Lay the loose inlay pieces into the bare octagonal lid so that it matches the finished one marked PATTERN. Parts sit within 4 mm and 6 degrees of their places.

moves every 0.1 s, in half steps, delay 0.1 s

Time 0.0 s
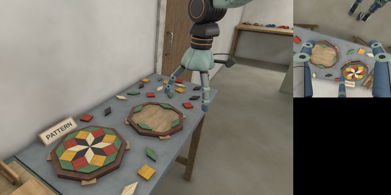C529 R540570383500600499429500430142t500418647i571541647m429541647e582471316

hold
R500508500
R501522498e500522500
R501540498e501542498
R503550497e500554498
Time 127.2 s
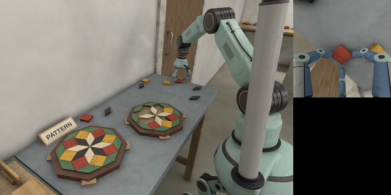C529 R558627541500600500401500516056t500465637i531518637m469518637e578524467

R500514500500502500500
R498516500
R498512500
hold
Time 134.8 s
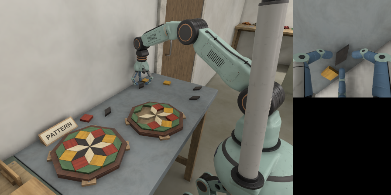C529 R496626518501600499405501531053t500466635i530517635m470517635e550534457

hold
hold
R500502500
hold
hold
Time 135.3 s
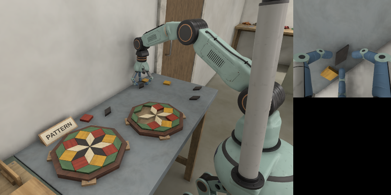C529 R495626518500600500405500531053t500466635i530517635m470517635e550534457

hold
R500508500t500505497i495497497m505498497
R500518500
R500520502t500504498m504498498
R500514502i495497499m504497499
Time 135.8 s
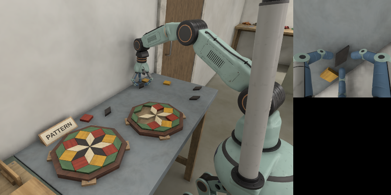C529 R495629518500600499405501531045t500470633i526515633m474516633e549536458

R500506500m504497500
Rt500501500i496498500m504497500
Rt500497501i496498500m504498500
Ri496498500m505498500
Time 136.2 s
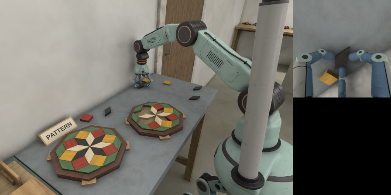C529 R495630518500600500405500531037t500471633i522513632m478513633e549536458

Ri496498500m505498500
Ri496498500m504497500
Ri496497500m504497500
Ri496497500m504497500
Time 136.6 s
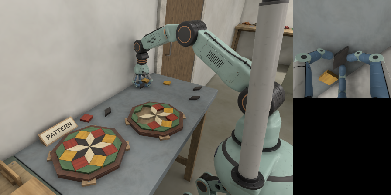C529 R495630518500600500405500531033t500468633i518511632m482510633e549536458

Ri496497500m505498500
Ri501500500m505497500
Rt500503499i498499498m502499498
Rt500505498i496498497m503498497
